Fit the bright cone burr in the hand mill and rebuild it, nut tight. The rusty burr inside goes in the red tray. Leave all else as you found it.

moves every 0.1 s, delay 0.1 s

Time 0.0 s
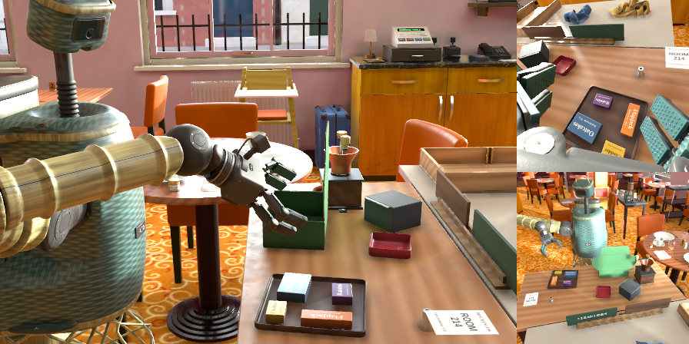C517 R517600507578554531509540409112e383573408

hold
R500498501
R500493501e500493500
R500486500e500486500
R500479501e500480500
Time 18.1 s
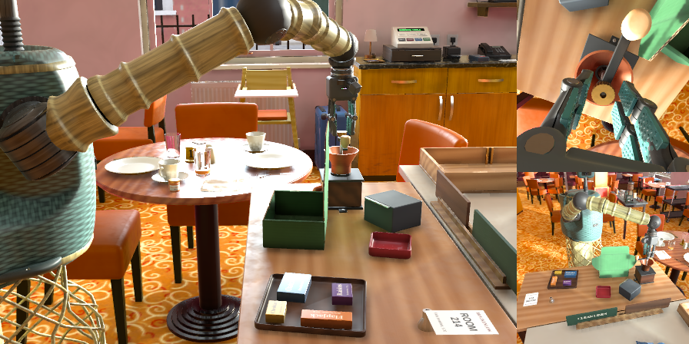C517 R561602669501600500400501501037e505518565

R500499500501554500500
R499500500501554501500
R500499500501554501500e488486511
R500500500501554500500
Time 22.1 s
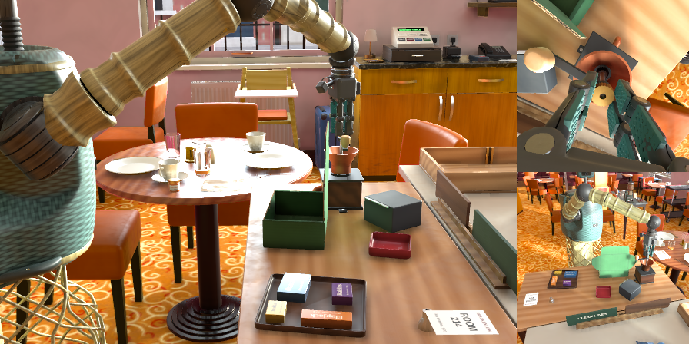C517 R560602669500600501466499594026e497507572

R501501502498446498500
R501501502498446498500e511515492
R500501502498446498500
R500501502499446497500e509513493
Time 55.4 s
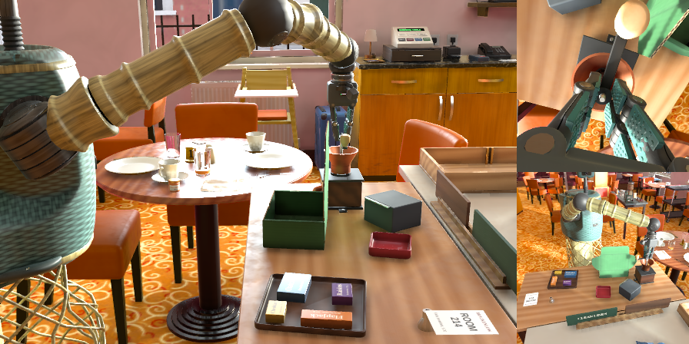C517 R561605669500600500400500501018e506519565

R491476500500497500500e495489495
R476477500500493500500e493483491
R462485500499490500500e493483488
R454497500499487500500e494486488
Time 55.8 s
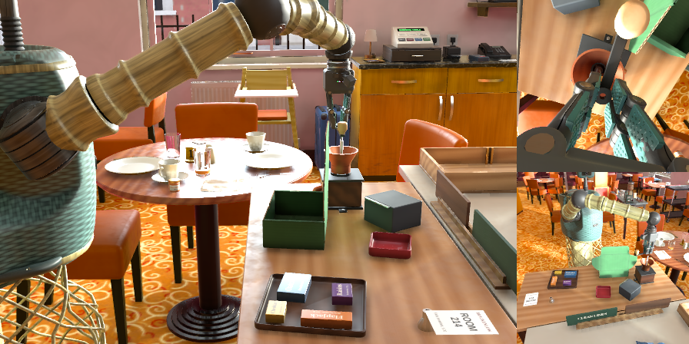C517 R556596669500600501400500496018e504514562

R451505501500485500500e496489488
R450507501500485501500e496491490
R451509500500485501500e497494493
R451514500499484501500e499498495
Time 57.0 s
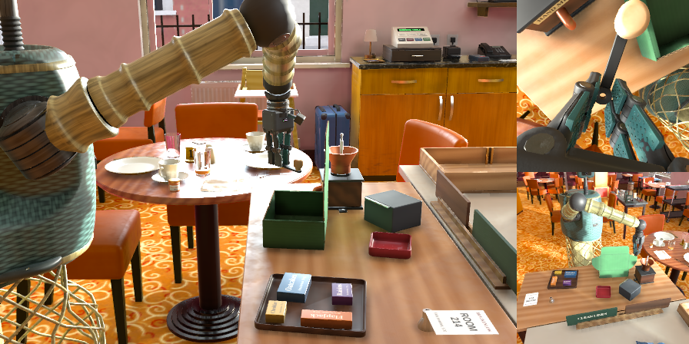C517 R515627670500600500426500433018e507520560

R500545501e508522511
R500537500500500499500e506518509
R500527500
R499519500
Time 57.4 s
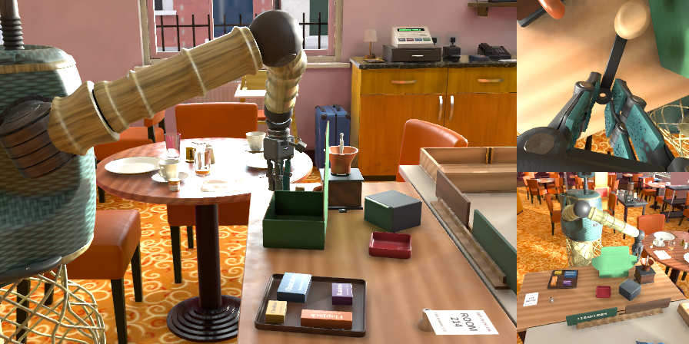C517 R515646670500600500429500430018e511530564

R500510500
hold
hold
hold
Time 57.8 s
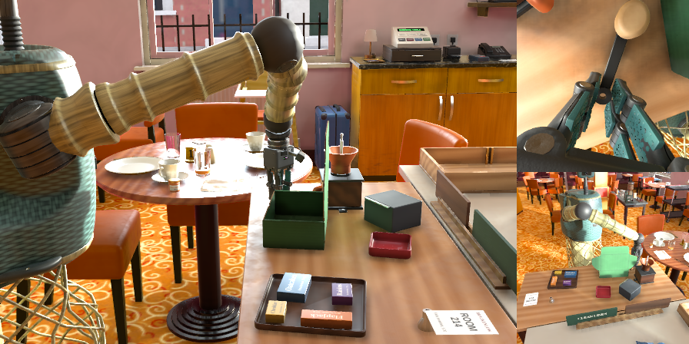C517 R515652670500600500429500430018e511532566

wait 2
R500502500
R500504500
R499505500
R499504500
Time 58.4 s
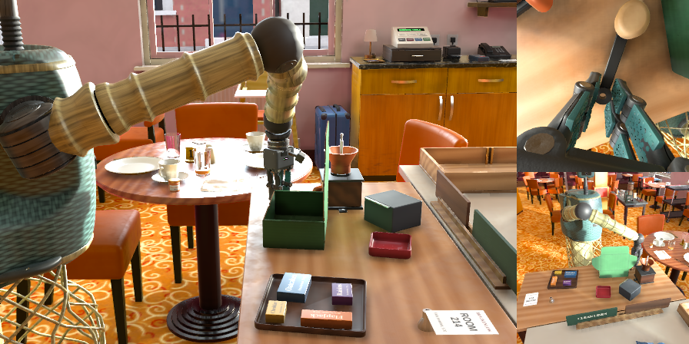C517 R515653670500600500429500430018e511533566

R500504500
R500499500
hold
hold
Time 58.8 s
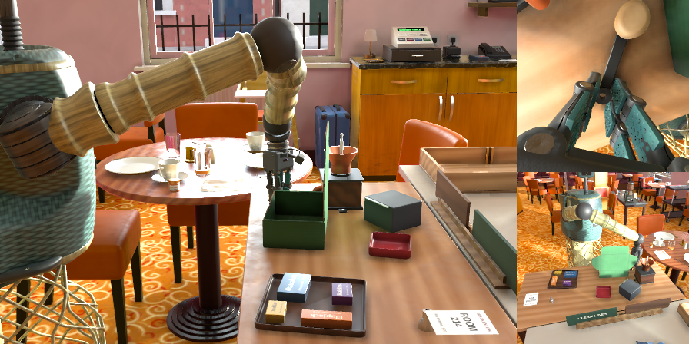C517 R515653670501600499429500430018e511533567

hold
hold
hold
R500500500500500500523
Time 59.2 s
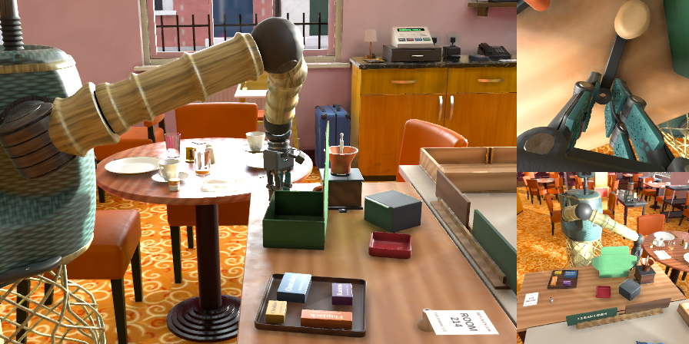C517 R515653670500600500429500430018e511533567

hold
hold
hold
hold
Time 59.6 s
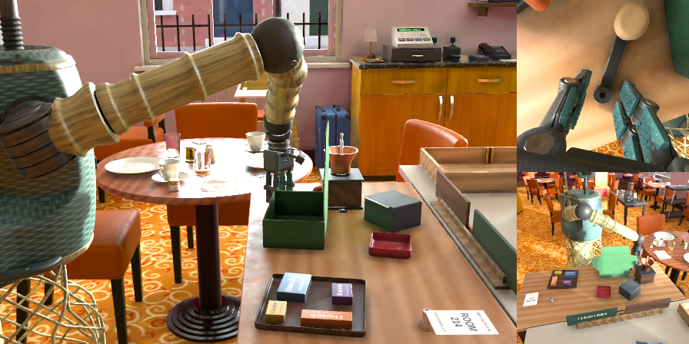C517 R515653670500600500429500430041e511533567

hold
R499494500
R499486500
R500474500
R500463500e495482489
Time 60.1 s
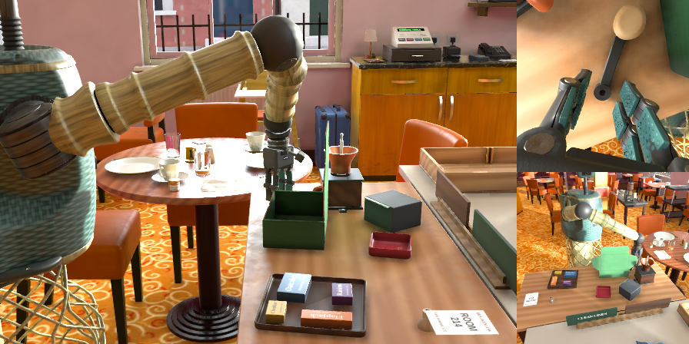C517 R515651670500600500429500430041e511531566

R499455500e494480487
R500450500e492477488
R499449500498502499500e489473494
R500449500495504497500e485470501
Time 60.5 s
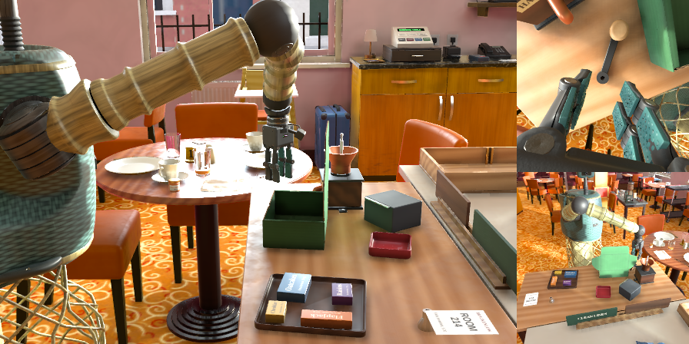C517 R515633670500600500429500430041e508522561

R500450500493506496500e482469507
R503449500492508495500e480469510
R512451500492509494500e480472513
R522457500491509494494e482478516
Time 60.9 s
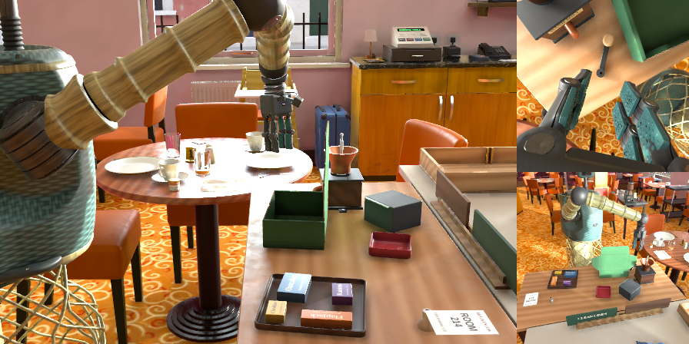C517 R516611669505599491423499436041e501509563

R534468500490509494500e487488520
R543478500491509494500e492497523
R549487500492508494500e496504524
R551492500492507494500e499510526
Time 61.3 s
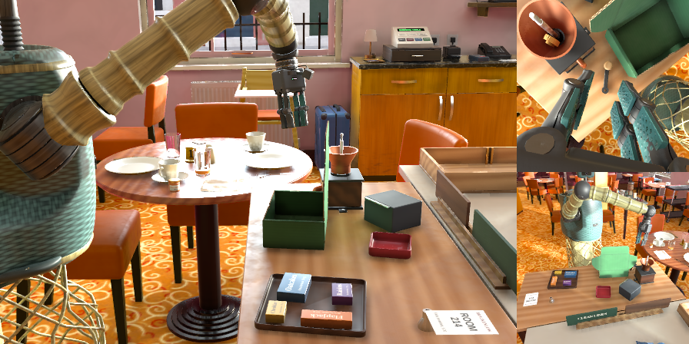C517 R529596669512597477415498448035e495503570

R552495500492507494500e500514528
R550497500493507494500e501517529
R544509500494506495500
R536523500495505496500
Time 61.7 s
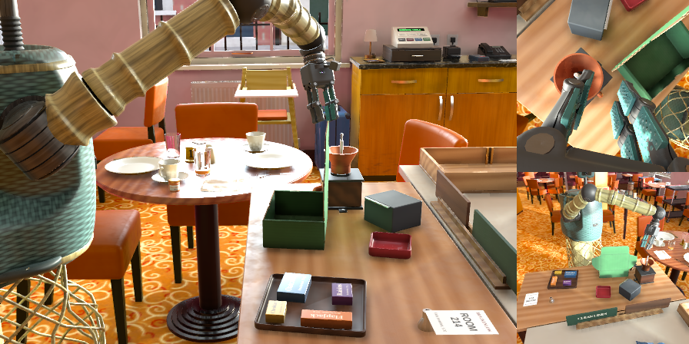C517 R551593669515593465410499457035e495509582

R521535501497502497500
R508539501
R500531500e507514503
R500519499500500499500
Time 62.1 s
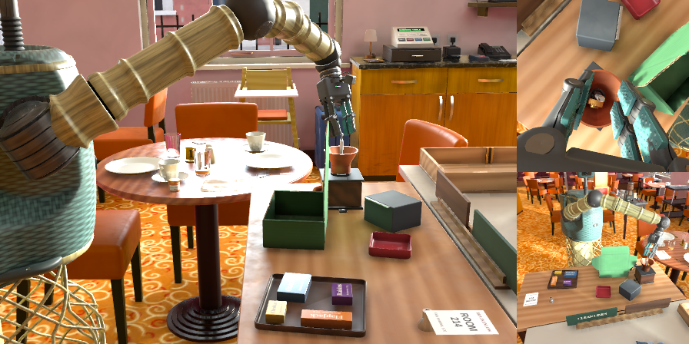C517 R561605669516590460408500461035e498518589

R500510499
hold
hold
R500499500
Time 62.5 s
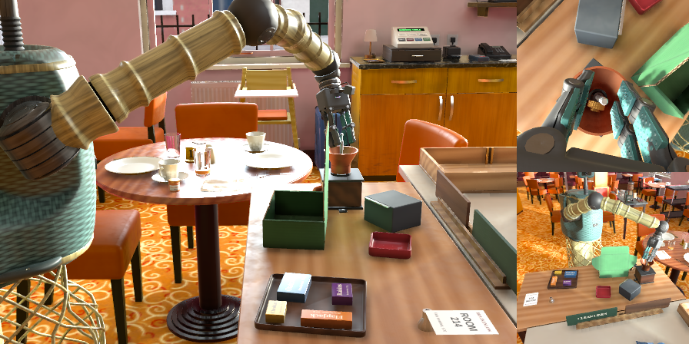C517 R561611669517590460408500461035e499520590

R500501500
R500504500
R499508500500501500500
R499511500
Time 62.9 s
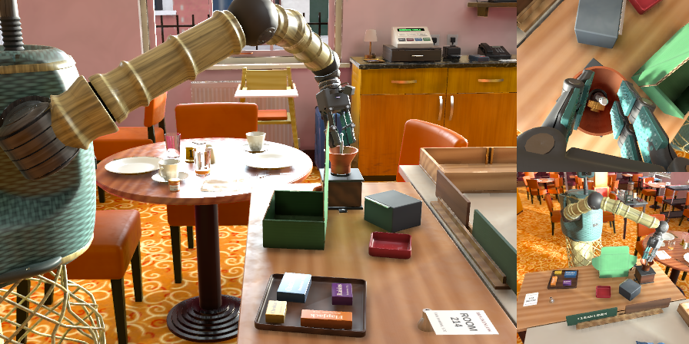C517 R561611669517590460408500461035e499521590

R499512501
R500510501
R500508500
R500505500
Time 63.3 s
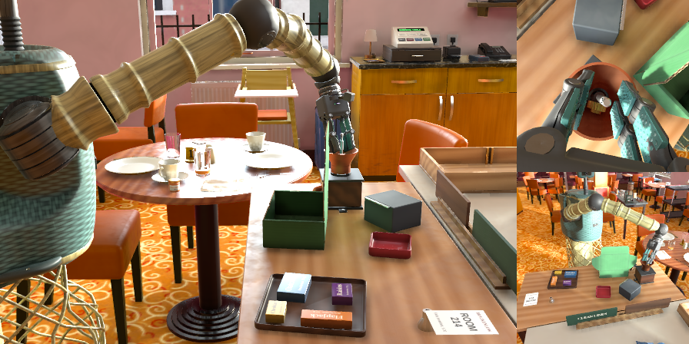C517 R561616669517590460407500462035e500523591

hold
hold
R499499500
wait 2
R500501500500500500497
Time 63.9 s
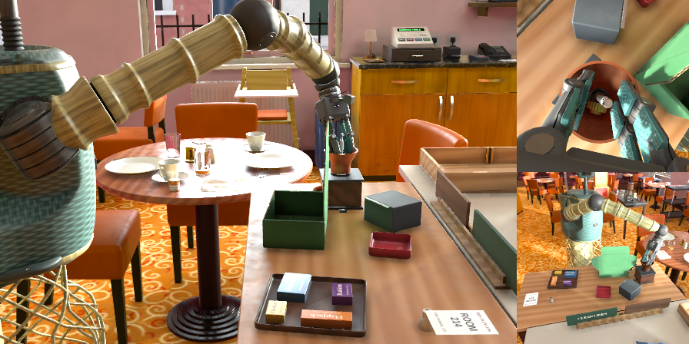C517 R560617669517590460407500462035e500523591

R500502500
R500503500
R499503500
R499503500
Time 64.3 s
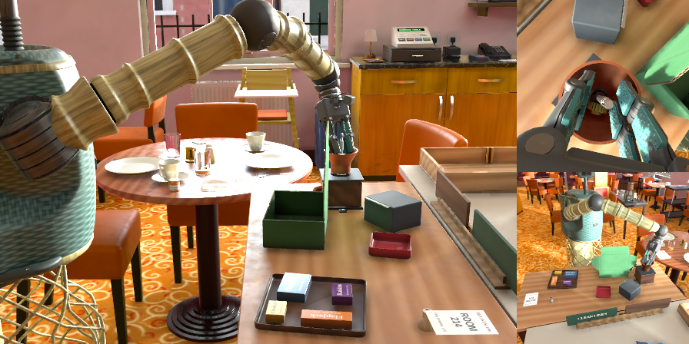C517 R561618669517590460407500462032e500523591

R500503500
R500502500
R500501500
hold
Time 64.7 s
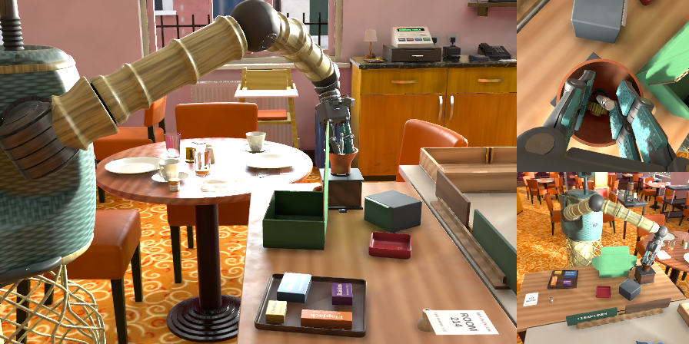C517 R560619669517590460407500462032e500524591

hold
R500500500500500500490
hold
hold
hold
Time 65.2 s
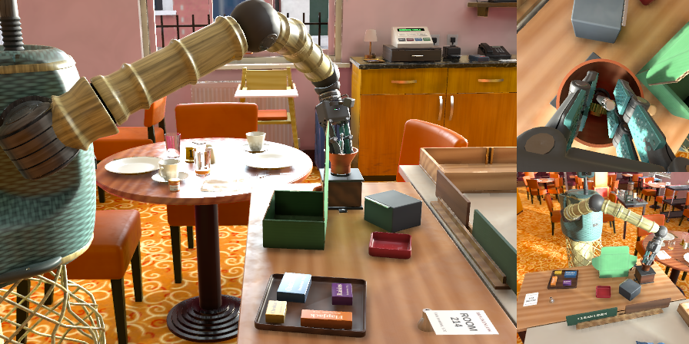C517 R561619669517590460407500462024e500524591

R499497500
R499493501500500500497e501499498
R499489501
R499487501
R498486501
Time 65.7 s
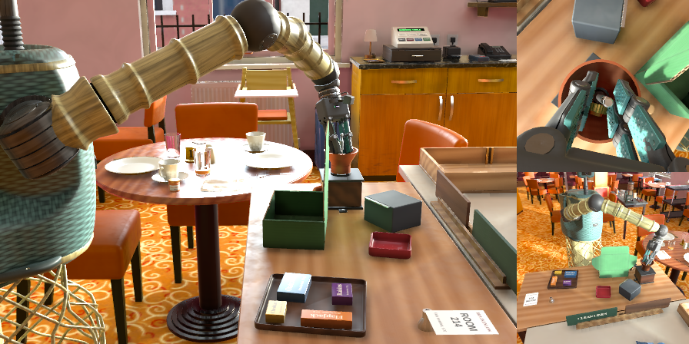C517 R560617669517590460407500462024e500523590

R498487502
R499491501
hold
hold
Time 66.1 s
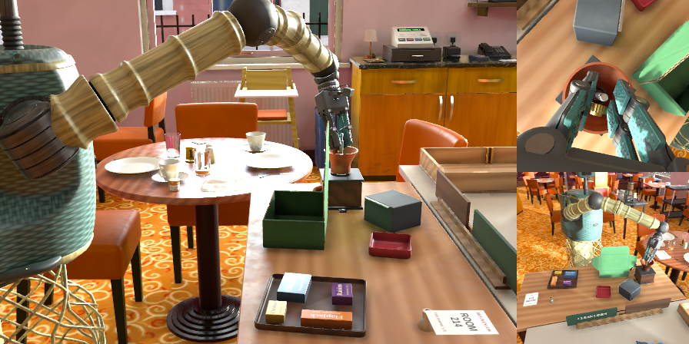C517 R560612669517590460407500462024e499521590

hold
R499493502
R497485504
R495472507500499499500e494490502
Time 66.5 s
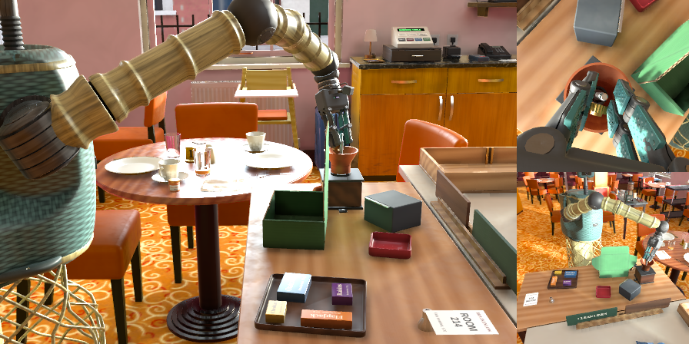C517 R560610670517590460407500462024e499520591

R492465510499498498500e490486503
R487472510497494494500
R481486508495489490500
R479496506495486488500
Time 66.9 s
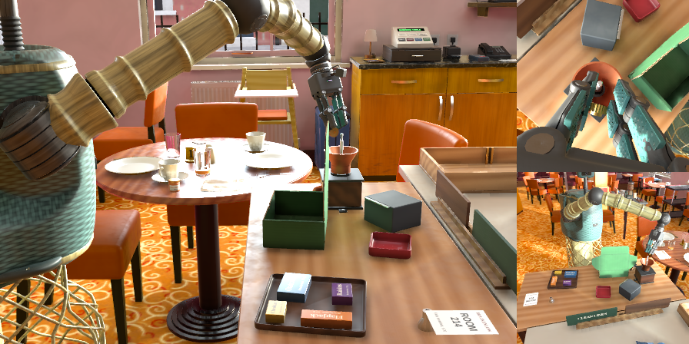C517 R556599674525588459410505456024e494514592

R480500505495486488500
R481503505495487489500e484482506
R480504506495487489500e484484507
R480505506495487488500e482484509
